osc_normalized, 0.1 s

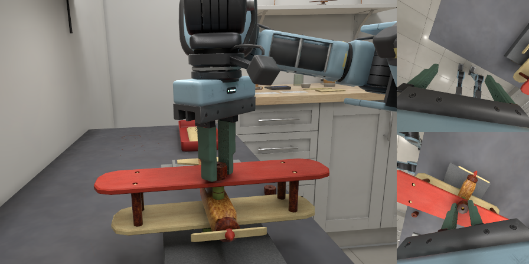R 544 -117 144, 0 0 -100, 91 42 0, 25. L 445 169 203, 0 0 -100, 0 -100 0, 110. Base. Camera 713 254 288, -35 -91 -22, -93 36 -3

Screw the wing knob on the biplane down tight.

[-0.002, -0.002, -0.001, 0.002, 0.000, -0.342, 1.00, 0.000, 0.000, 0.000, 0.000, 0.000, 0.000, -1.00, 0.000, 0.000, 0.000]
